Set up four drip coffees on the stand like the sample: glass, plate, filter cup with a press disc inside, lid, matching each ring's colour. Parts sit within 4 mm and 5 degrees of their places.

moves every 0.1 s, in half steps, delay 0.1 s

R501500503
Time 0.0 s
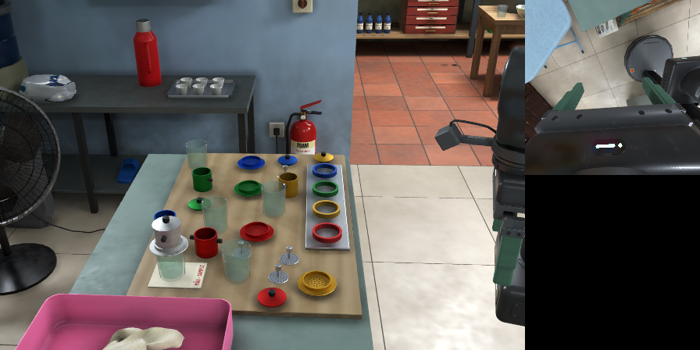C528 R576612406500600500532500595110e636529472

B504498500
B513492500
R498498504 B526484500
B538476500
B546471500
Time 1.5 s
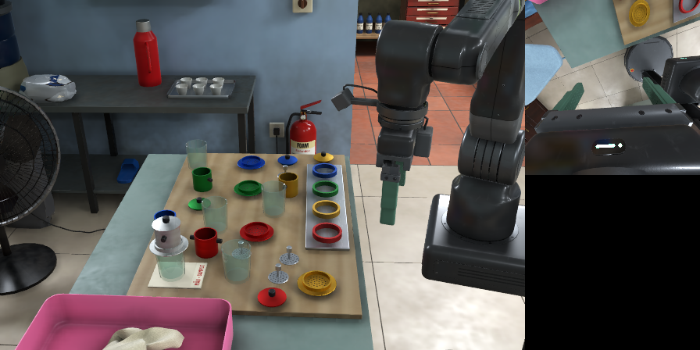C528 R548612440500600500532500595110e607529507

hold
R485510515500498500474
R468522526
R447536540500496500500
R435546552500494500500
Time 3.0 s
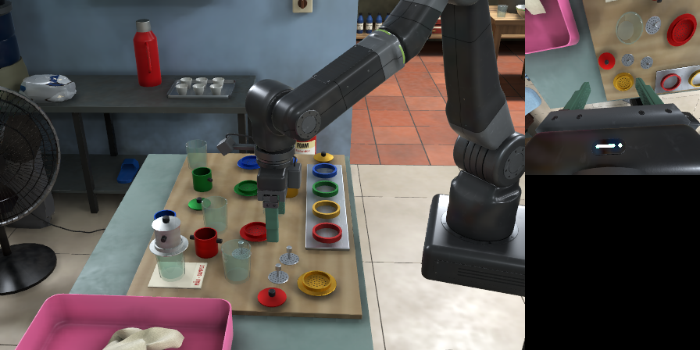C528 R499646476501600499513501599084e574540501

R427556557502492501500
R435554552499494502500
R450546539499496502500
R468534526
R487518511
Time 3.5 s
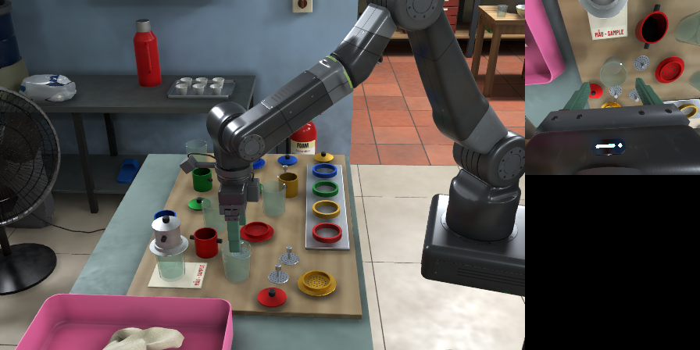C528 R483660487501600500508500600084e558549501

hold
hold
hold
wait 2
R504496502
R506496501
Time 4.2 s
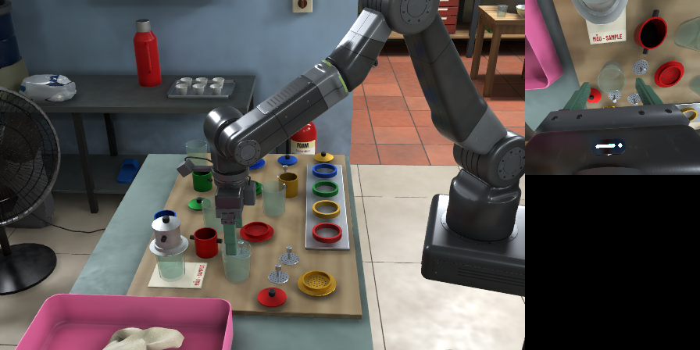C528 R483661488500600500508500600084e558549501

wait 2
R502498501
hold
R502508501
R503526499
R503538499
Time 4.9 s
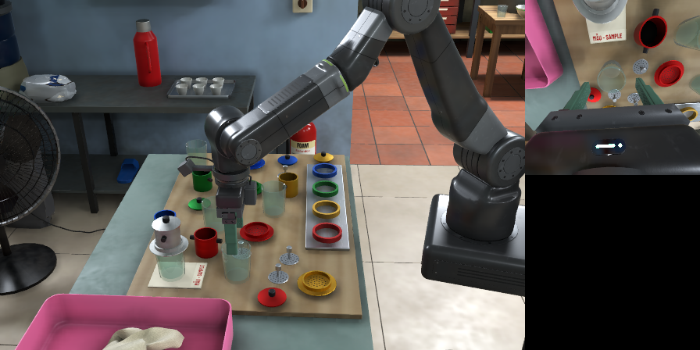C528 R483662487500600500508500600084e557550501

R503538499
R502530501
R502518501
R502508501
hold
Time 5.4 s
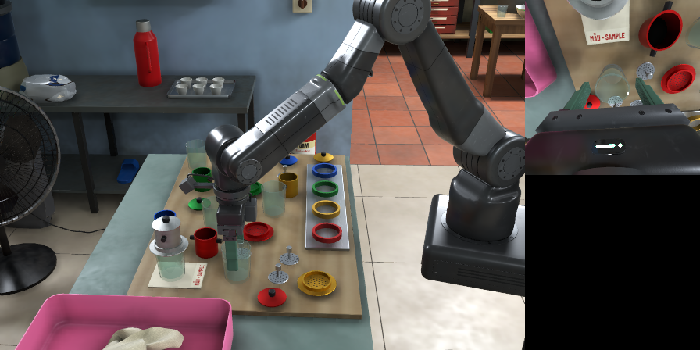C528 R483670487500600500508500600084e554553499

hold
R504498502500500500460
R504498502500500500460
R502498501500500500460
hold
R502498501500500500460
R504498502500500500460
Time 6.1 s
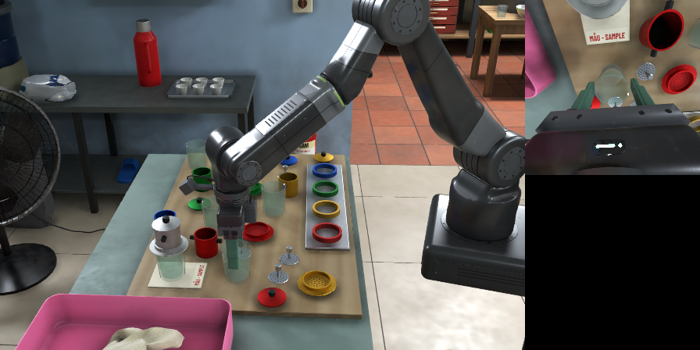C528 R483670487500600500508500600059e554553499

R504496502500500500490
R504486502500500500490
R502470501499500502490
R507452504
R517440511
R540438528
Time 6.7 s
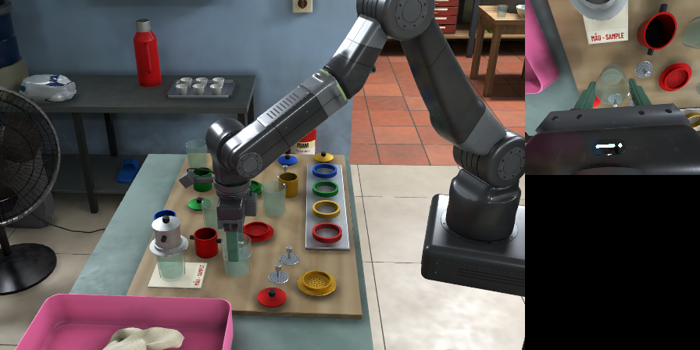C528 R484663488500600500508500600059e559548502

R564444542
R582464554
R588484560
R589500563
R590508561
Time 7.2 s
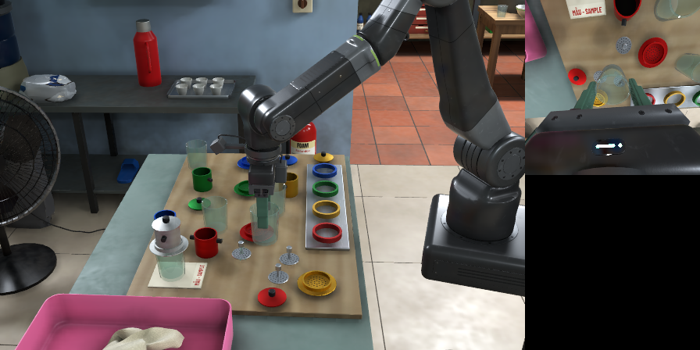C528 R502654500499600499508501600059e576537511

R592512562
R590514561
R585518558
R577520552
R560520541
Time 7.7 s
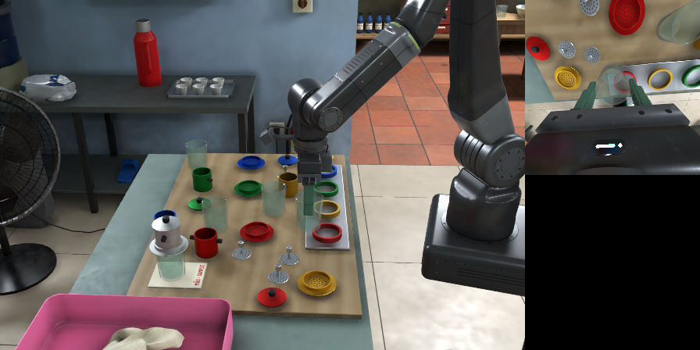C528 R525658516499600499508501600059e589531518

R541518526
R520512513
hold
hold
hold
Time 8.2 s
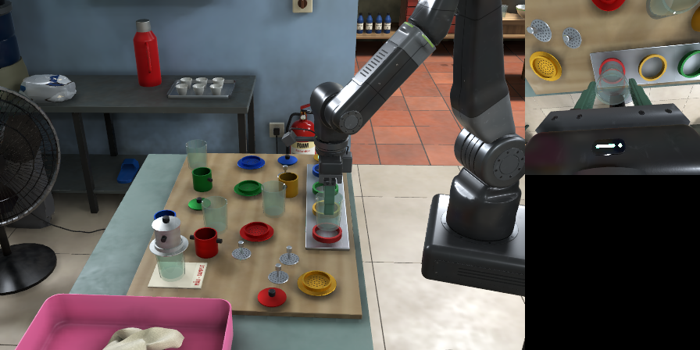C528 R532662521500600500508500600059e590531519

hold
hold
R500500500
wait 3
R499506502
R497512501
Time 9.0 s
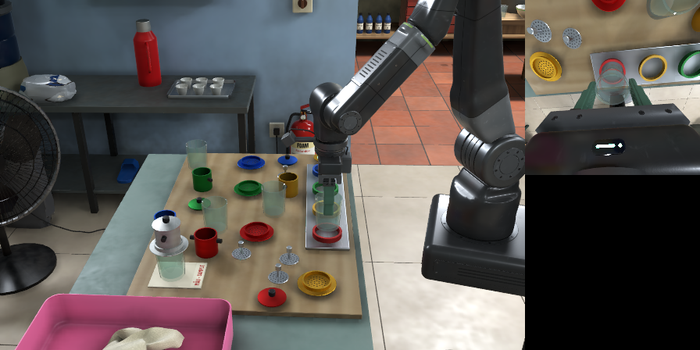C528 R532662520500600500508500600059e589531519

R500518500
R502520501
R502518501
R500514500
R500510500
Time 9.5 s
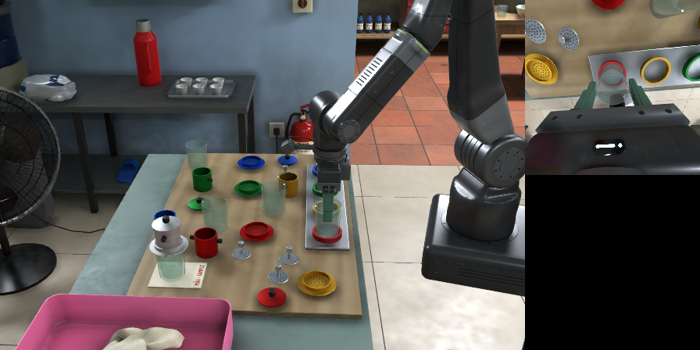C528 R532667520500600500508500600059e584533518

R502506501500500500517
R502502501
hold
hold
hold
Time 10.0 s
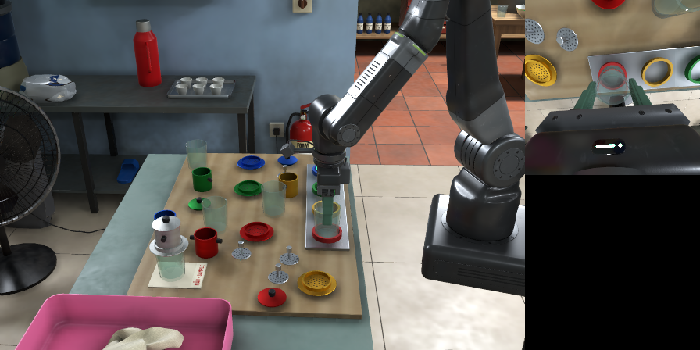C528 R532668520500600500508500600067e583533517

hold
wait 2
R502470501
R496446503
R477446506
R452464509500500500508
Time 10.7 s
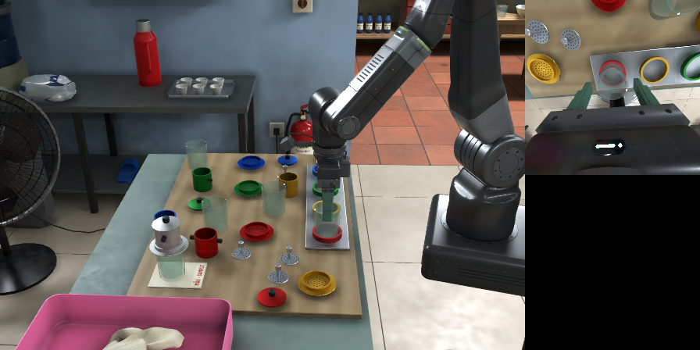C528 R531661521500600500508500600076e589531519

R425480513
R409488518
R399494520
R399498520
R400500518
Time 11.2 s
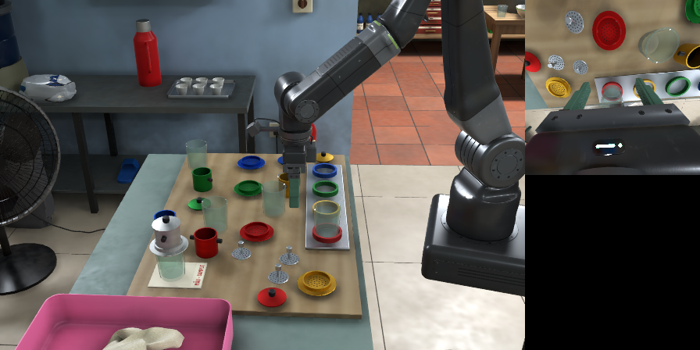C528 R509657525500600500508500600084e574536520

R400500518
R400502518
R402504519
R407504519
R415506516
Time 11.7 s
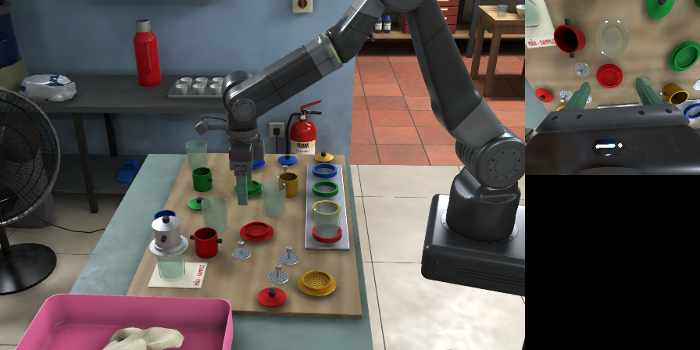C528 R482658529500600500508500600084e555547521

R437510512
R460514508
R480508503
hold
hold
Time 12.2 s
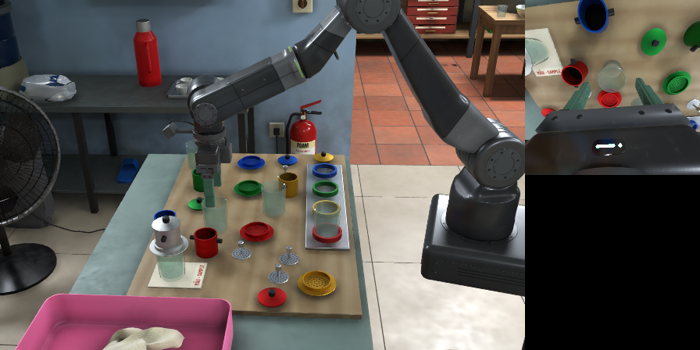C528 R469661532500600500508500600084e547554521

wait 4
R504498502
hold
hold
hold
R503516499
R503536499
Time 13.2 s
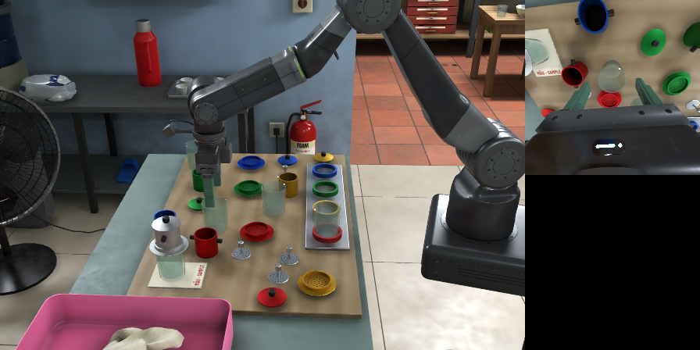C528 R469661532500600500508500600084e547554521

R503542499
R502534501
R504524502
R504514502
hold
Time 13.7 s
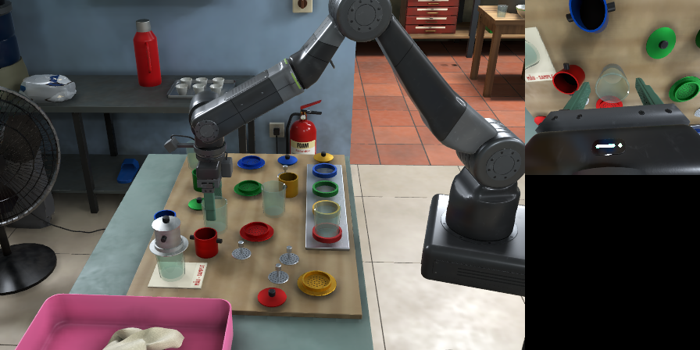C528 R469670532500600500508500600084e544557521

R503500499
R503498499500500500460
R502498501500500500460
R502498501500500500460
hold
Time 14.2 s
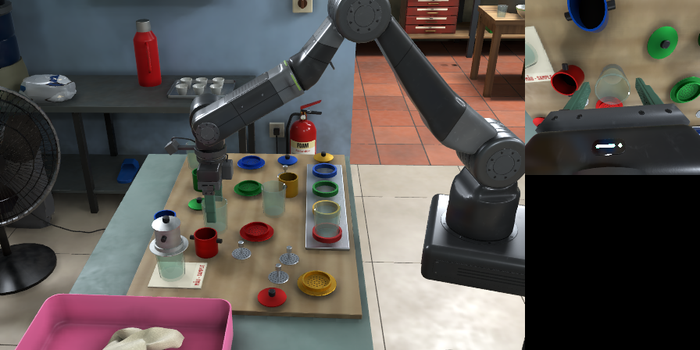C528 R469670532500600500508500600084e544557521

R502498501500500500460
R502498501500500500460
R502496501500500500490
R502486501500500500490
R502470501500500500490
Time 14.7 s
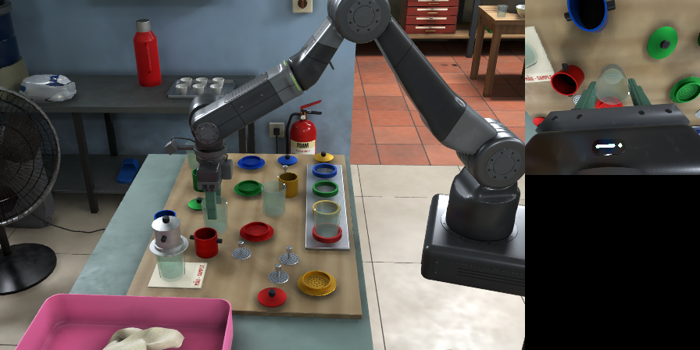C528 R469670531500600500508500600058e544557521

R506452501
R514436503
R530424507
R551420511
R573428516
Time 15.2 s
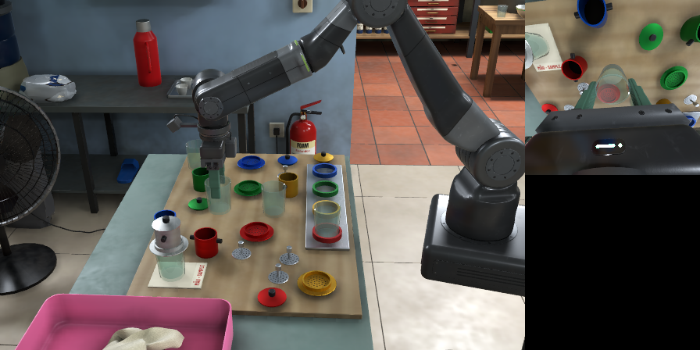C528 R475653533500600500508500600058e555548522

R587442519
R597460522
R601472523
R605482524
R605488524
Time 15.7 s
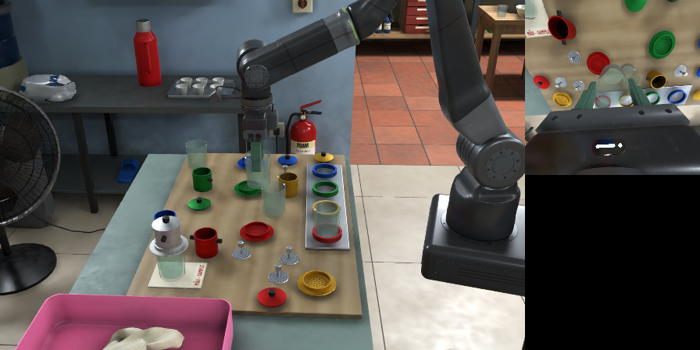C528 R500643538500600500508500600058e577535525

R606498522
R604506521
R602522522
R594538520
R575558517
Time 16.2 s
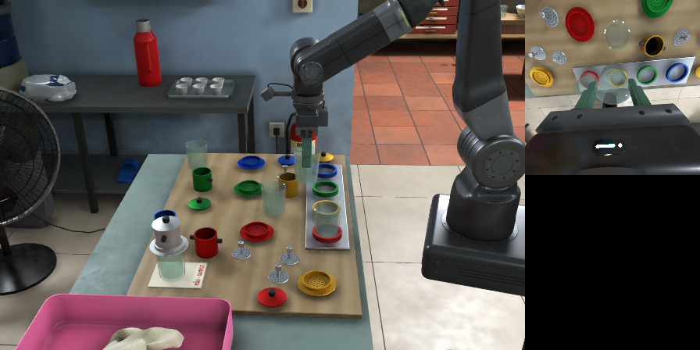C528 R527648544500600500508500600058e595529527

R553568512
R529564506
R512548502
R504526500
R503508499
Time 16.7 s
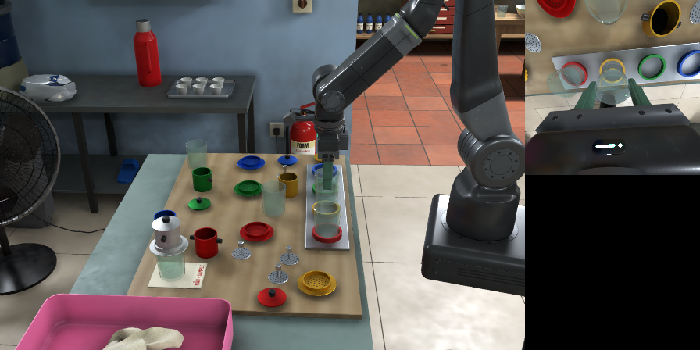C528 R534662545500600500508500600058e589531528

hold
hold
R500506500
R500514500
R502520501
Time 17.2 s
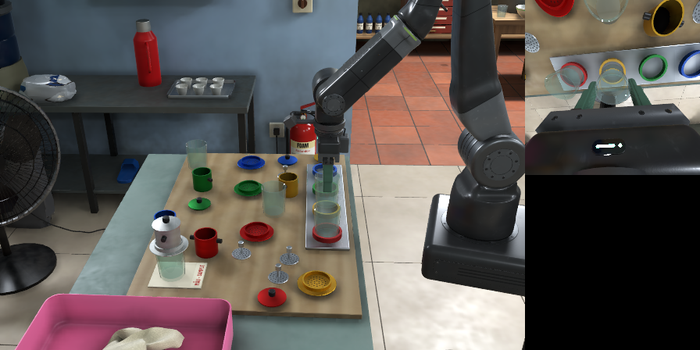C528 R534663545500600500508500600058e587531528

R502520501
R502518501
R500514500
R500508500
R503506499500500500519
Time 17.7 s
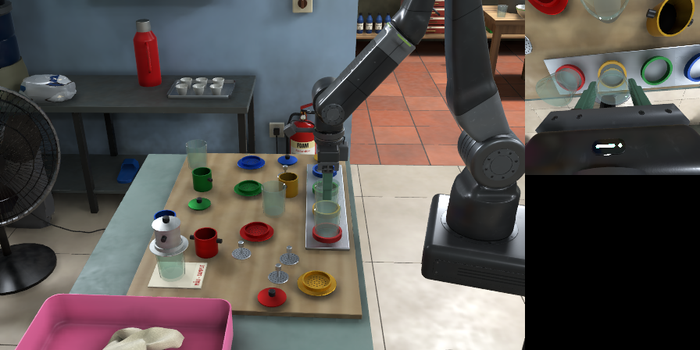C528 R534668545500600500508500600058e583533528

hold
hold
R500500500
hold
hold
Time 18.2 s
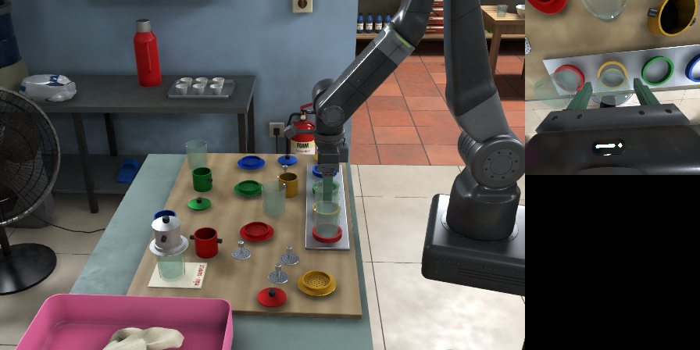C528 R534669545500600500508500600077e582533528

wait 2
R502470501
R497444501
R478442502
R454460505500500500508
R424478507
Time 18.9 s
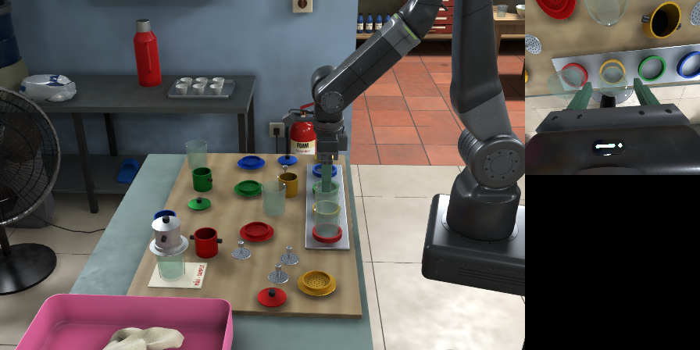C528 R531659546500600500508500600077e588531528

R404492511
R400502511
R409508509
R431514507
R457516505
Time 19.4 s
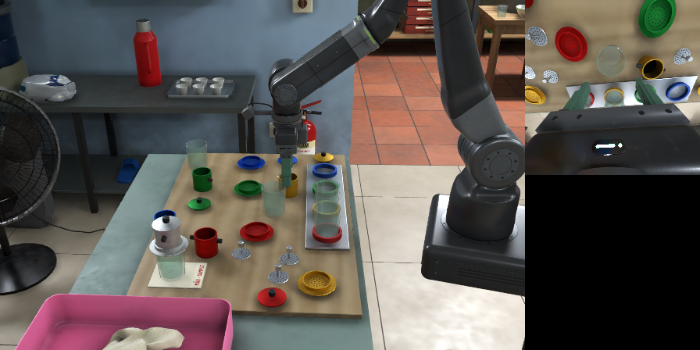C528 R507658548501600500508500600085e571538529

R481510501
R496502500
hold
hold
R503520499
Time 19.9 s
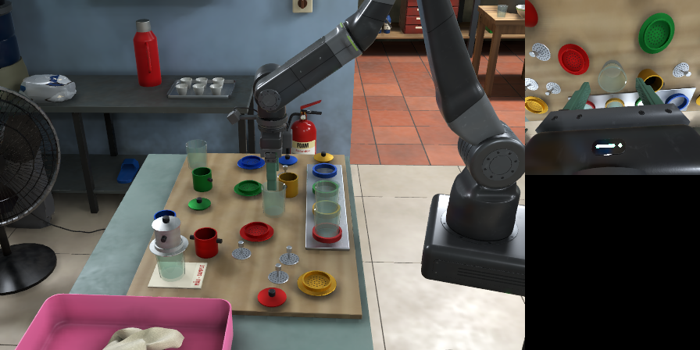C528 R503660549500600500508500600085e568539529

R503538499
R503542499
R502534501
R502524501
R502514501
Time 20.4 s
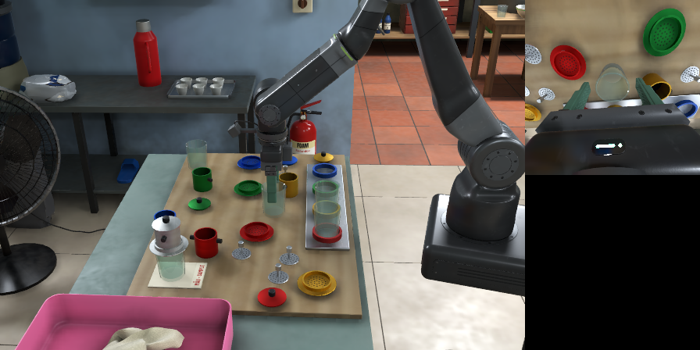C528 R503670549500600500508500600085e562543529

R503506499
hold
hold
R502498501500498500460
R502498501500498500460
R503498499500500500460
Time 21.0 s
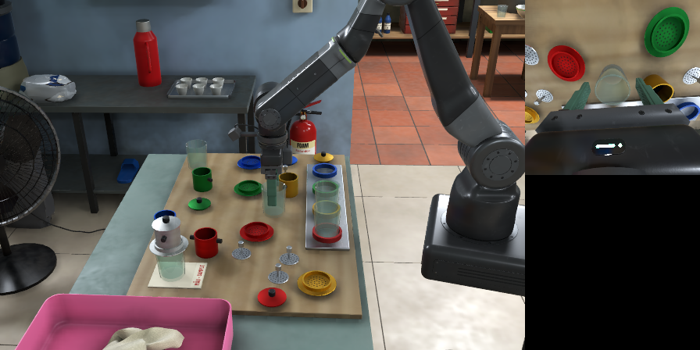C528 R503671549500600500507500600085e561543529

hold
R503498499500500500460
R502500501500500500460
R502496501499500502490
R502486501499500502490
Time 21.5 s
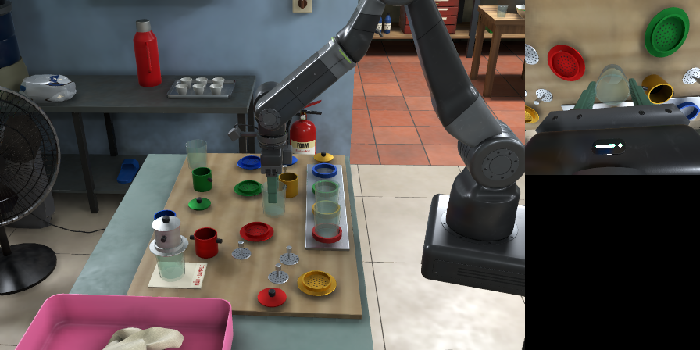C528 R503671548500600500507500600059e562543530

R502470501500500500490
R504452500
R506436501
R512418507
R520406513
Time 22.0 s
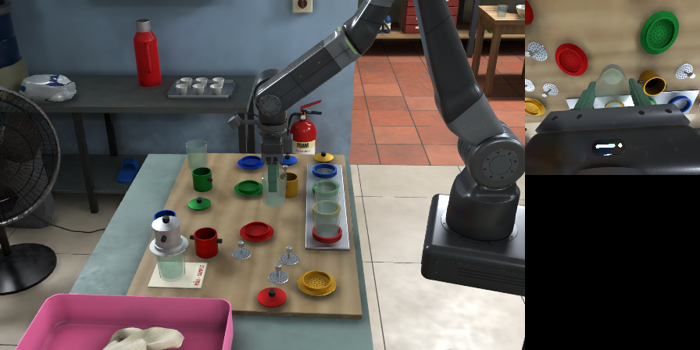C528 R503659549500600500507500600059e571538529

R535406523
R550416533
R565434543
R578454550
R585482554
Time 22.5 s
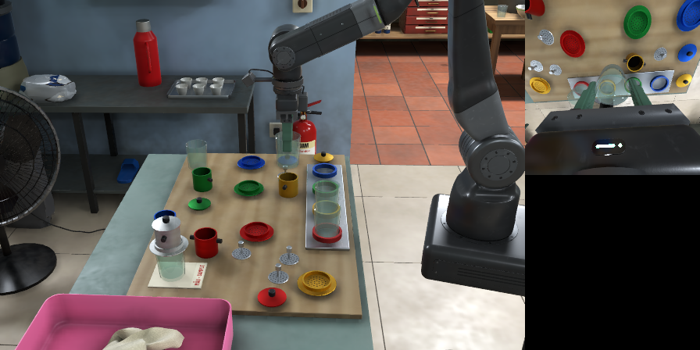C528 R516638557500600499507501600059e592530531

R585508554
R572542547
R557570537
R537586524
R520588513
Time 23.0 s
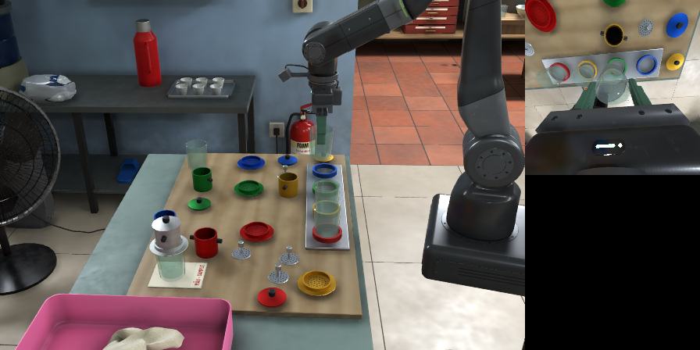C528 R534647569500600499507501600059e594530535

R511572506
R506552501
R503526499
R501508498
hold
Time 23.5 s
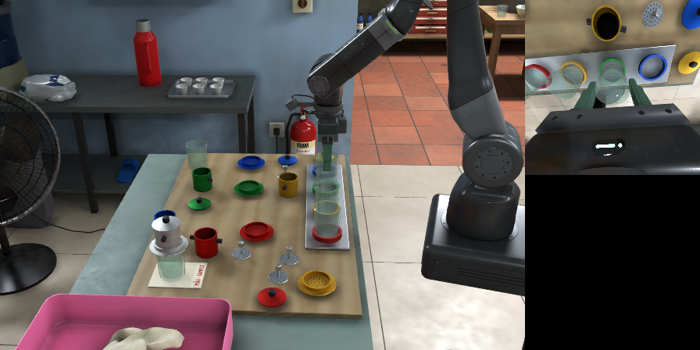C528 R536662570500600499507501600059e585532538

hold
hold
R500506500
R500514500
R501520498
R501520498
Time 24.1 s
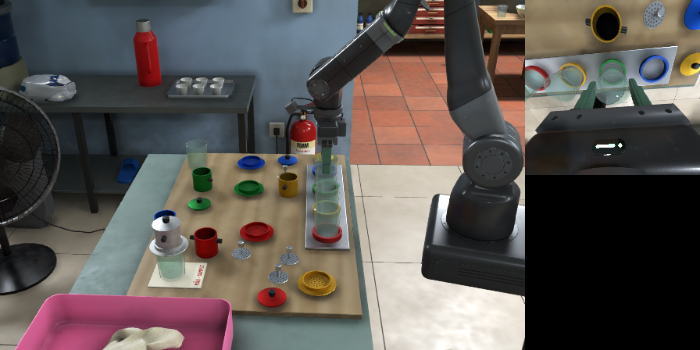C528 R536665570500600499507501600059e583533538

R503516499
R503514499
R502510501
R500506500502500501517
hold
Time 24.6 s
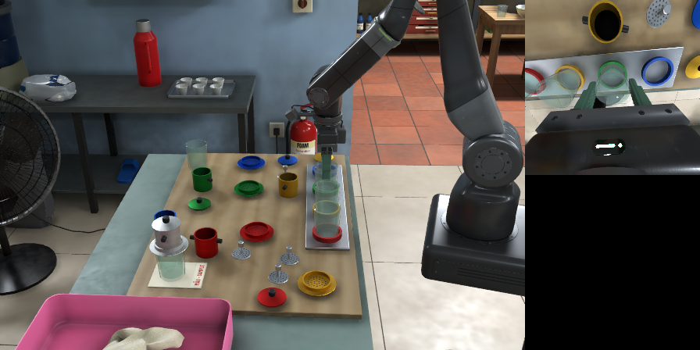C528 R536669570500600500507500600059e580535539

R501500498500500500500
hold
hold
hold
R503498499
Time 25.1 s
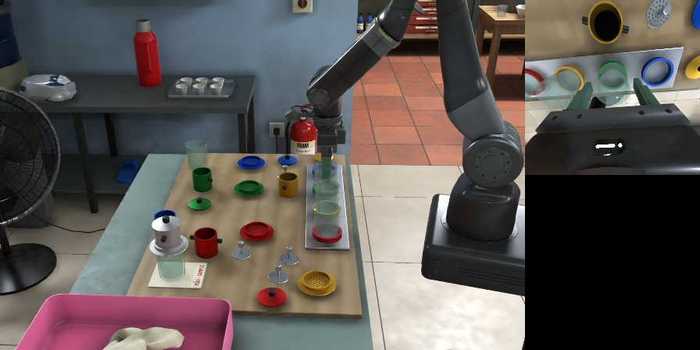C528 R536669570500600500507500600076e580535539

hold
hold
hold
R500470500
R497444501
R478446511
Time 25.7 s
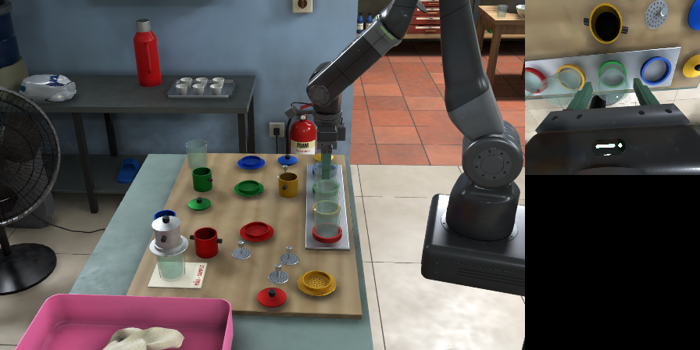C528 R535663570500600500507500600076e584533538

R451464524500500500508
R424480537
R407488544
R401494547
R400498549
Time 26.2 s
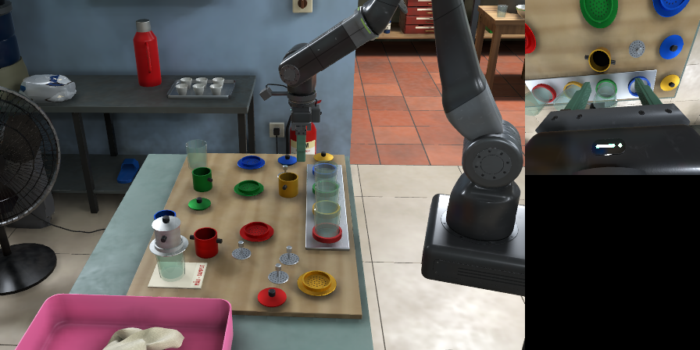C528 R515657580500600500507500600084e574538542

R401500547
R399500546
R401498547
R401500547
R401500547
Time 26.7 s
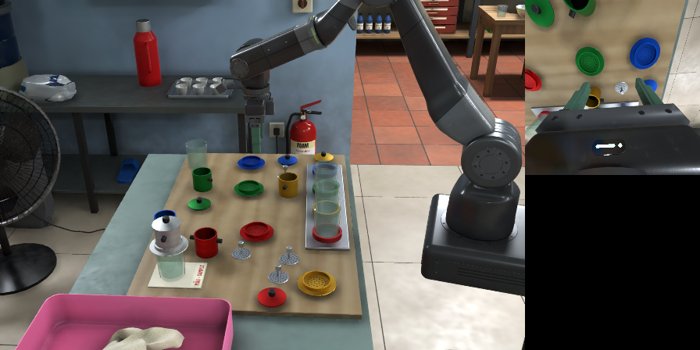C528 R488657593501600500507500600084e555551551

R401500547
R401500547
R401502547
R403504546
R411508541
